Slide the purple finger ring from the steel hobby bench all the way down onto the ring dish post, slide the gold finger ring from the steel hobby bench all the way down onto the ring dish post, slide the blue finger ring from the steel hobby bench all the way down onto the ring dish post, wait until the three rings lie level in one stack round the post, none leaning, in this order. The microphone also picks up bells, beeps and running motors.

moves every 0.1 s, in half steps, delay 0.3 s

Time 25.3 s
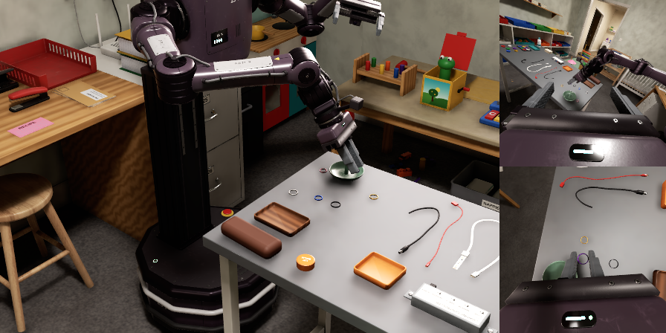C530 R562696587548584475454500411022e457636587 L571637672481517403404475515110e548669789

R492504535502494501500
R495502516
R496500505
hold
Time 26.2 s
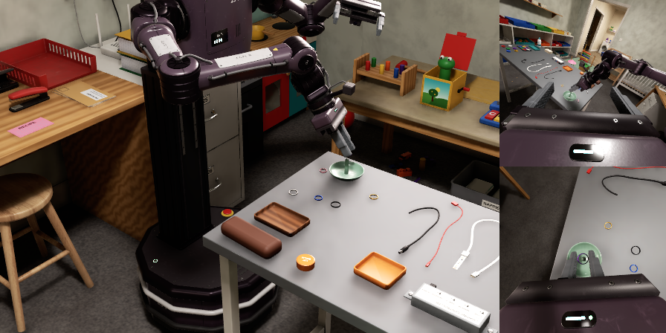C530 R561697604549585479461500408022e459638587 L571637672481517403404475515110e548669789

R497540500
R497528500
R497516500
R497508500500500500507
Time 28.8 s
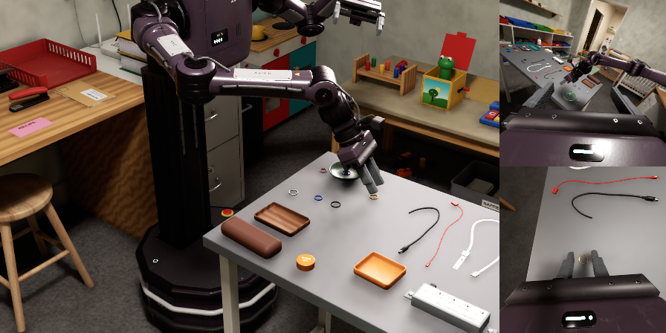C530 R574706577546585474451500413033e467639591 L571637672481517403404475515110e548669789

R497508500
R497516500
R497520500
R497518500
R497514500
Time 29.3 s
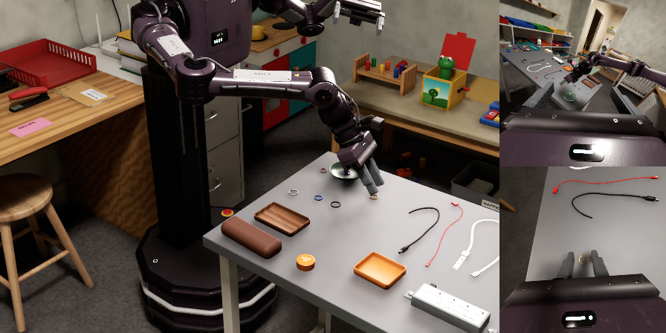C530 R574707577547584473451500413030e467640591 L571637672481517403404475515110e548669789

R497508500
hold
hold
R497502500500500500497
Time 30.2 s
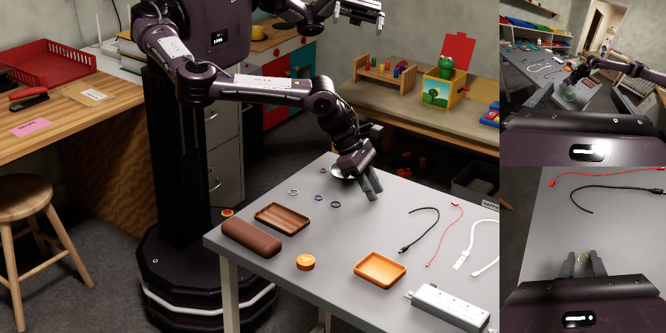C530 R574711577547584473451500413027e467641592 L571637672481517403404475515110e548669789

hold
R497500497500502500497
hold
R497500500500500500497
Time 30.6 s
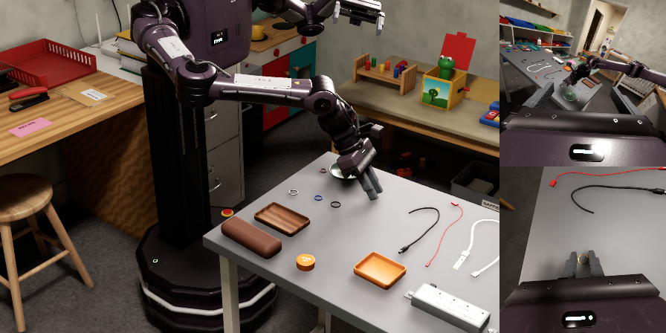C530 R574711578547584474451500413022e467641592 L571637672481517403404475515110e548669789

hold
hold
hold
R496500499
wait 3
R497488500
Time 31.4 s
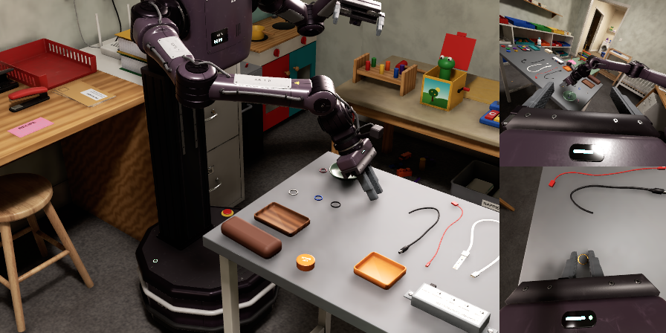C530 R574711577547584473451500413021e467641592 L571637672481517403404475515110e548669789

R495472506
R488450524500496500500
R476438542500492500500
R465444562500490500500
R458456577500490500500
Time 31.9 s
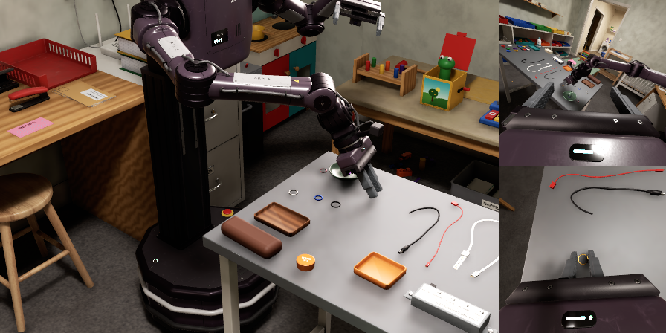C530 R573707579547584474451500413021e466639591 L571637672481517403404475515110e548669789

R458472580500492500500
R462486575502492501500
R470496556502494501500
R481502533500496500500
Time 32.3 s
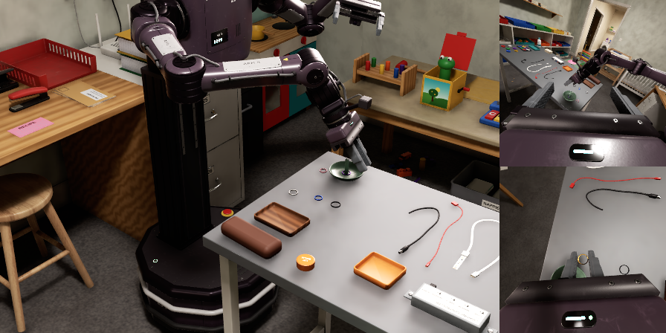C530 R566696593549584477458500409021e460636588 L571637672481517403404475515110e548669789

R490504515
hold
R497498500502500501500
R497498500
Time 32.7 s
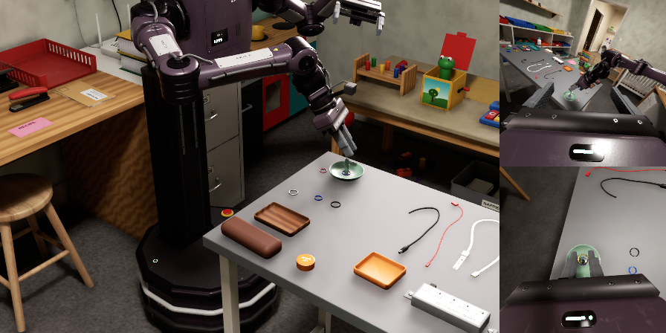C530 R561695603550584479461500408021e459637587 L571637672481517403404475515110e548669789

hold
R497502500
R497514500
R497528500
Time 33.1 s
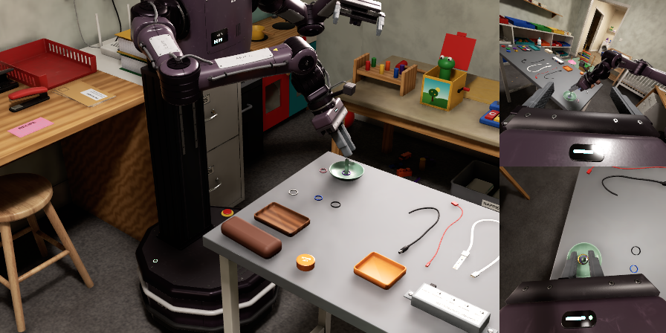C530 R561696604549585479461500408021e459637587 L571637672481517403404475515110e548669789

R497540500
R496546499
R497538500
R497526500
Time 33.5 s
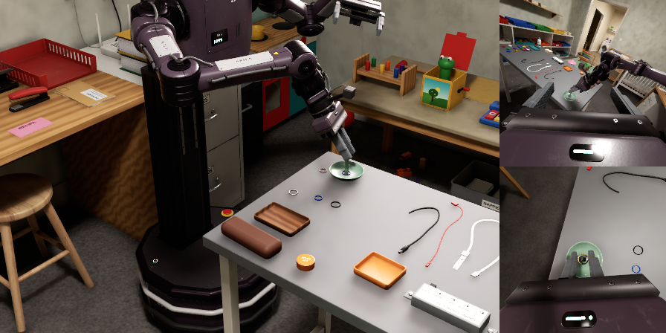C530 R561700604549585479461500408021e458640588 L571637672481517403404475515110e548669789

R498514499
R497508500500500500507
hold
hold
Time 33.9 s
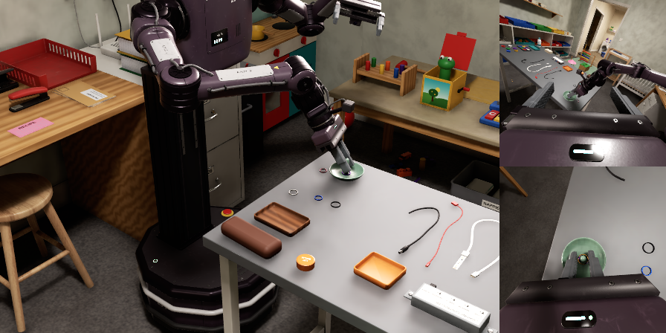C530 R561708604549585479461500408021e458643588 L571637672481517403404475515110e548669789

hold
hold
hold
hold
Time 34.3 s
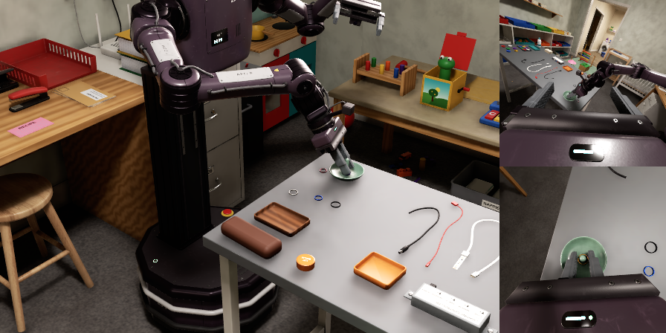C530 R561709604549585479461500408024e458643588 L571637672481517403404475515110e548669789

hold
R498486499
R497470497
R492448494500502500500e501472493
R484436485500506500504
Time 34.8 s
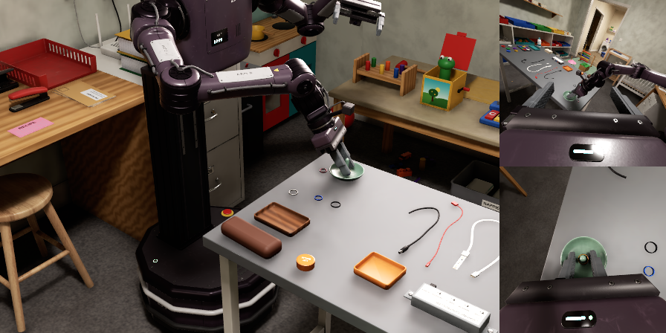C530 R561708604549585479461500408028e458642588 L571637672481517403404475515110e548669789

R466458459500512500500
R449492436500516500500
R443516425502518501500
R443528428502518501500
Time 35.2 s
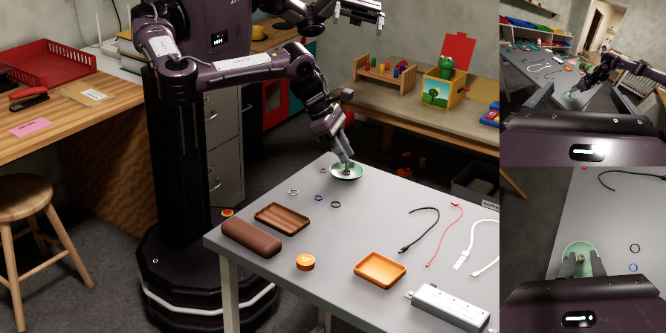C530 R559698601549584478458500409028e457638587 L571637672481517403404475515110e548669789

R447530436502516501500
R455528445500514500500
R468520461499512502500
R481512476499508502500
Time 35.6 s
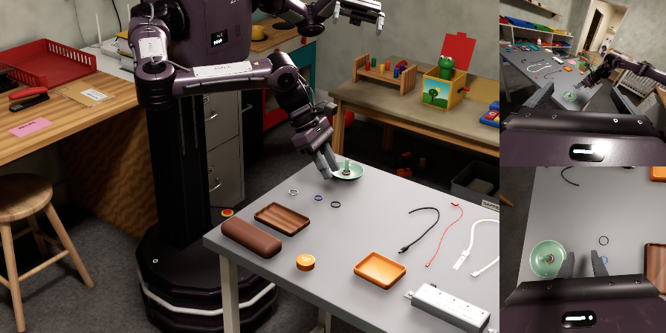C530 R545703583544585472445500416032e443639584 L571637672481517403404475515110e548669789

R489502488
hold
R499498502
hold
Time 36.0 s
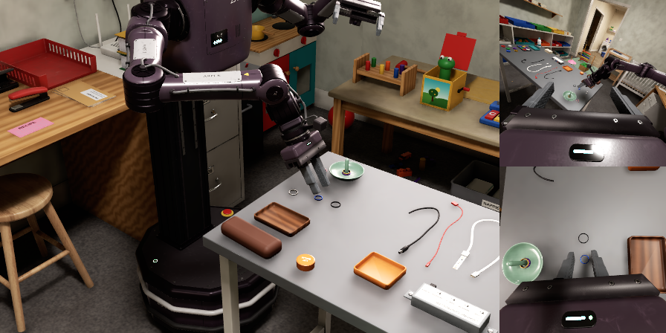C530 R540706577541585468440500420032e438639583 L571637672481517403404475515110e548669789

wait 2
R497508500500500500497
R497518500
R497522500
R498518499
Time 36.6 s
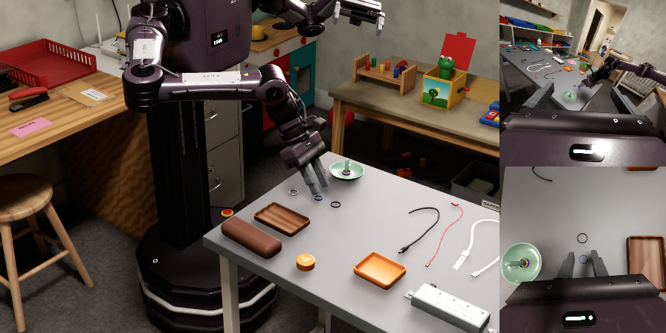C530 R540706577542585468440500420032e439640583 L571637672481517403404475515110e548669789

R497514500
R499508502
hold
R497500500501500498497
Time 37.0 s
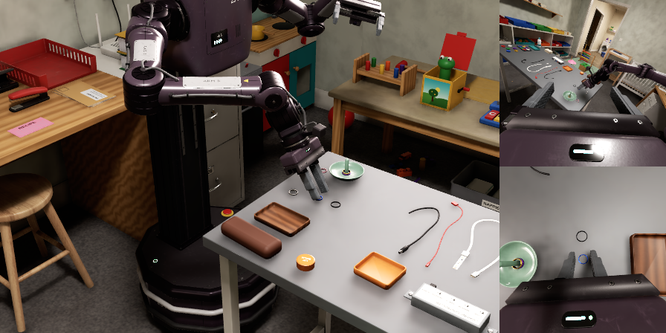C530 R540711577541585469440500420029e438641584 L571637672481517403404475515110e548669789

hold
R497500500500500500497
hold
R499500502500500500497
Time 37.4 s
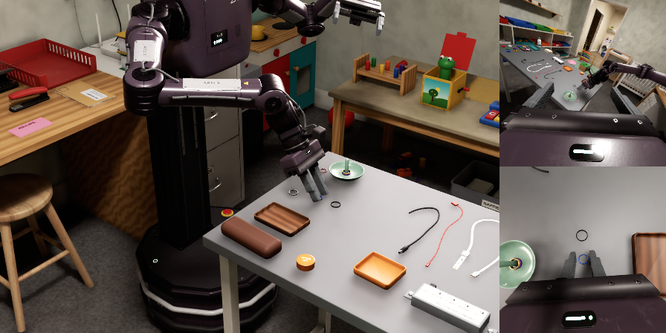C530 R540711577542585469440500420026e438642584 L571637672481517403404475515110e548669789

hold
R500500500500500500497
hold
hold
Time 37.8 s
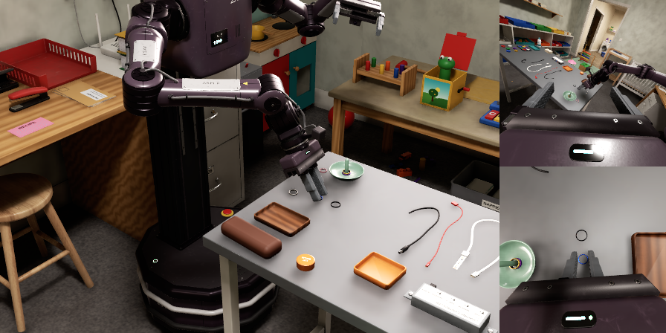C530 R540711577542585469440500420020e438642584 L571637672481517403404475515110e548669789

R497500500
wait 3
R499486502
R504470508500498500500
R520448526500490500500
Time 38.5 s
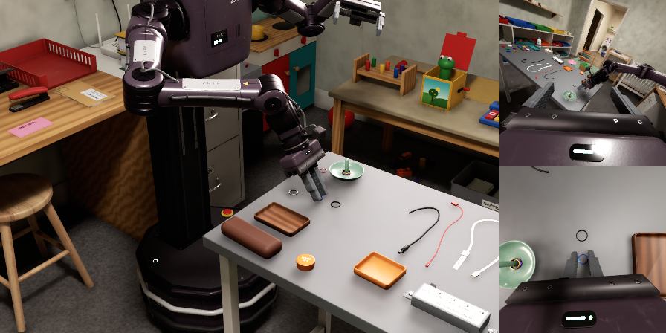C530 R540711577542585469440500420020e438642584 L571637672481517403404475515110e548669789

R535438546500484500500
R548444565500482500500e553478505
R556458577500482500500e568480512
R558474578500482500500
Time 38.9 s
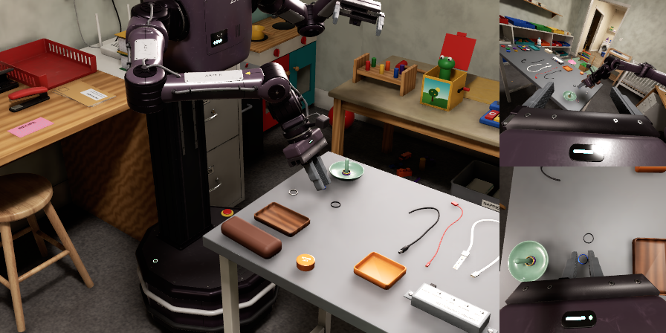C530 R545702582544585472446500416020e442639583 L571637672481517403404475515110e548669789

R554486573500482500500
R540496553500486500500
R522500533500492500500
R509502515
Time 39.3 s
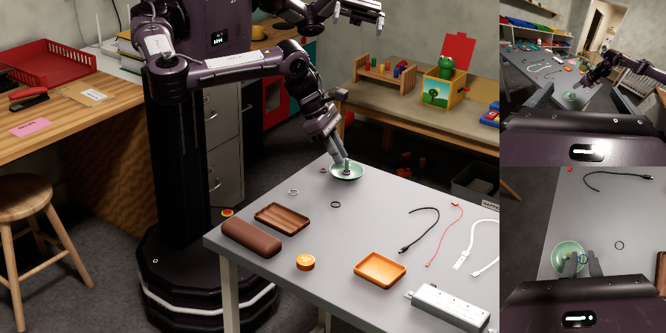C530 R556696597547585477456500410020e453636585 L571637672481517403404475515110e548669789

hold
R497498500
hold
R497500500
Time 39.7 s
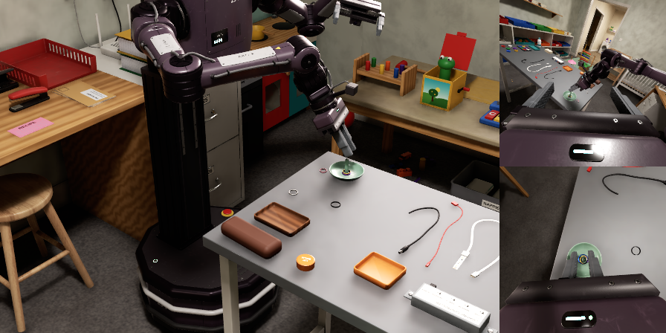C530 R561696604548586480461500408020e460636588 L571637672481517403404475515110e548669789

R496512499
R494526498
R496538499
R497544500
R497536500
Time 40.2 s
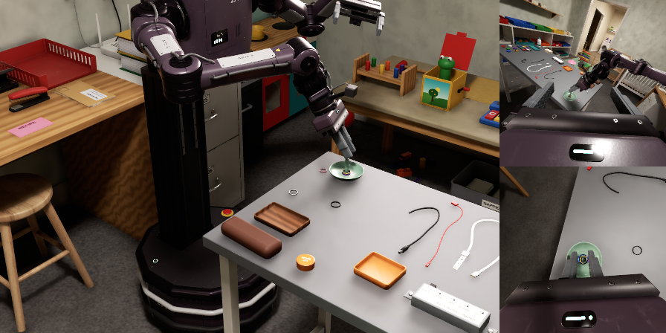C530 R561699604548586480461500408020e460638588 L571637672481517403404475515110e548669789

R497524500
R497514500
R496508502
R497502500
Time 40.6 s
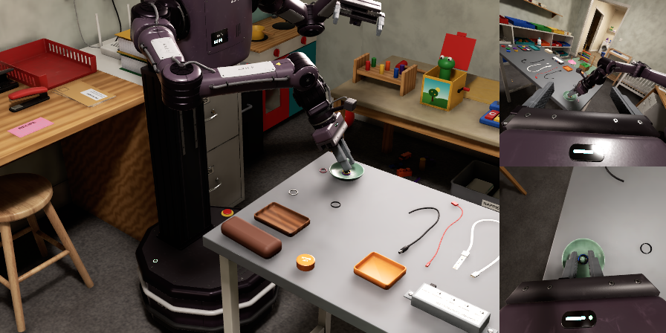C530 R561707604548586480461500408020e459641588 L571637672481517403404475515110e548669789

hold
hold
hold
R497498500501500498508
hold
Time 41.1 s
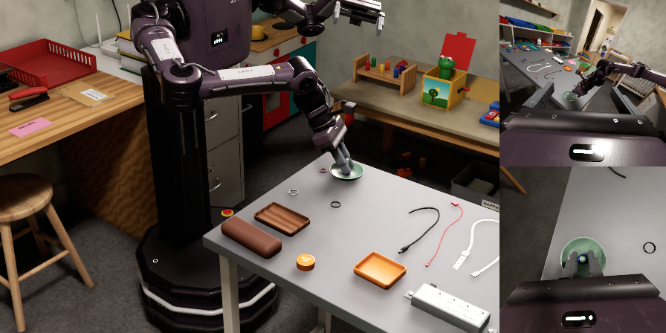C530 R561708604548586480461500408020e459642588 L571637672481517403404475515110e548669789

hold
hold
hold
hold
R497492500
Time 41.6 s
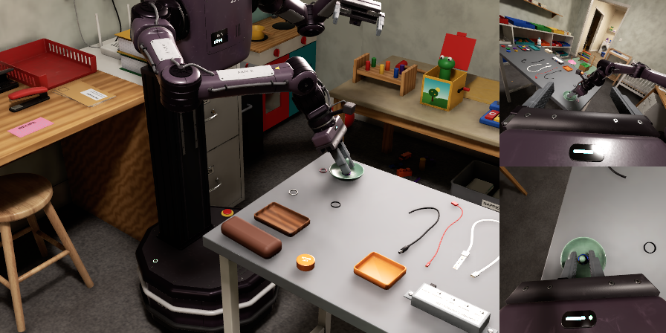C530 R561708604548585480461501408028e458642588 L571637672481517403404475515110e548669789

R497480500
R496458502
R493432502
R486416504
R474412510e495444491
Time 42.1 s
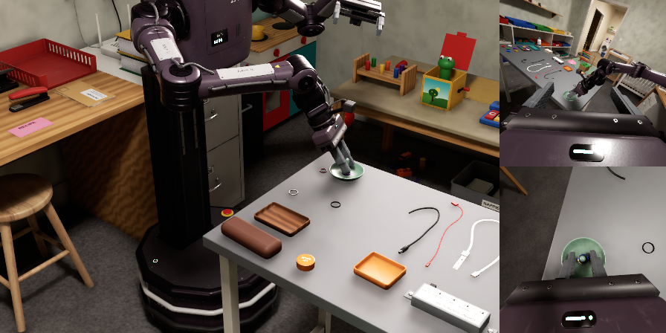C530 R561705604548585480461501408028e459640588 L571637672481517403404475515110e548669789

R464418512e488430490
R457430514499500502500e481430495
R459448516e483442496
R470468512e486460499
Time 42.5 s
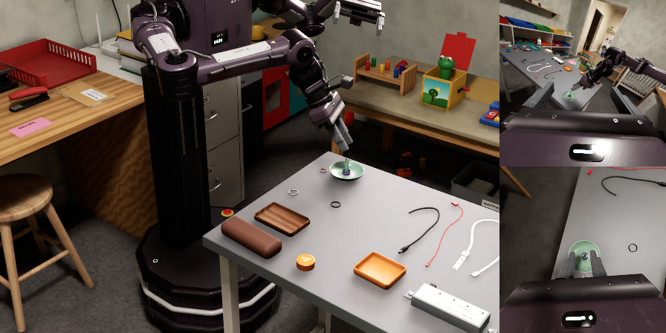C530 R557687605548585480461501408028e457628586 L571637672481517403404475515110e548669789

R482482506
hold
hold
hold
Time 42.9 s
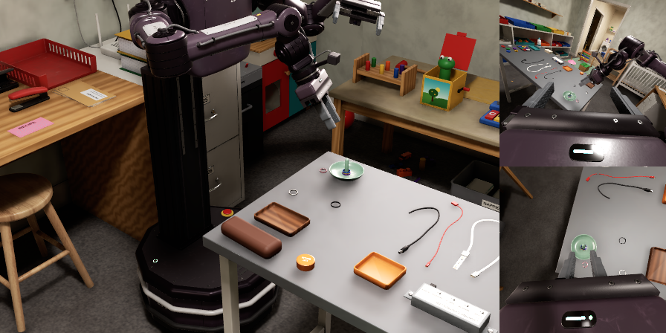C530 R550677608548585480461500408028e453619585 L571637672481517403404475515110e548669789

hold
hold
hold
hold
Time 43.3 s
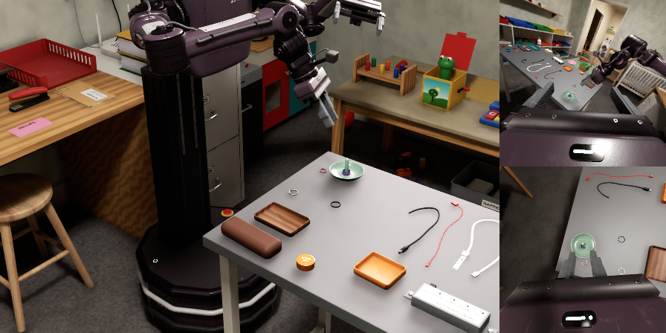C530 R549677608548585480461500408028e453619585 L571637672481517403404475515110e548669789

hold
hold
hold
hold
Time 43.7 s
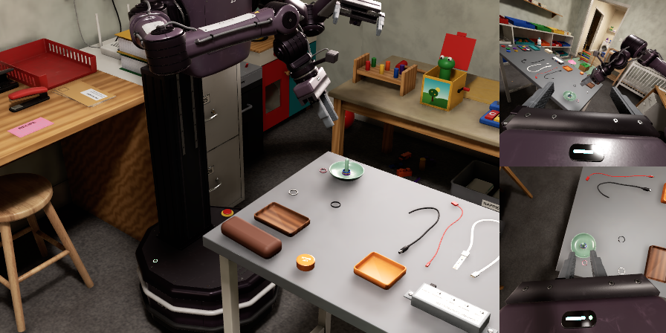C530 R549677608548586480461500408028e453619585 L571637672481517403404475515110e548669789

hold
hold
hold
hold
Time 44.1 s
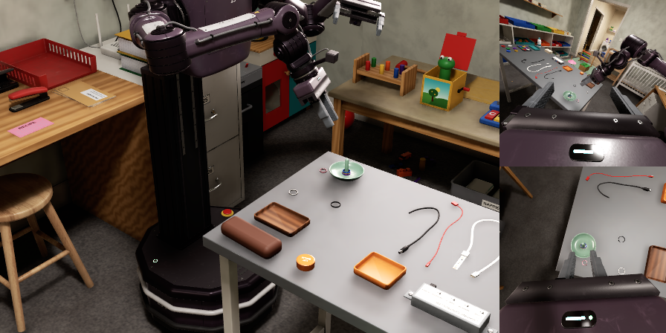C530 R549677608548586480461500408028e453619585 L571637672481517403404475515110e548669789

hold
hold
hold
hold
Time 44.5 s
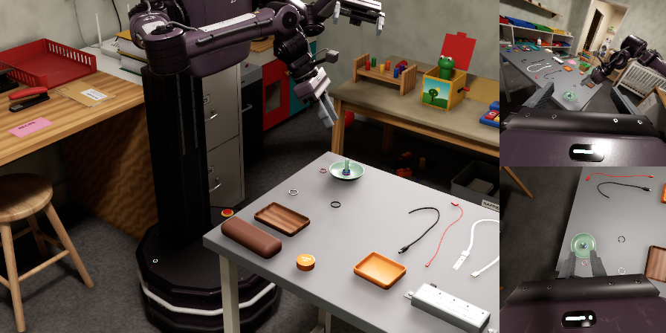C530 R549677608548586480461500408028e453619585 L571637672481517403404475515110e548669789

hold
hold
hold
hold
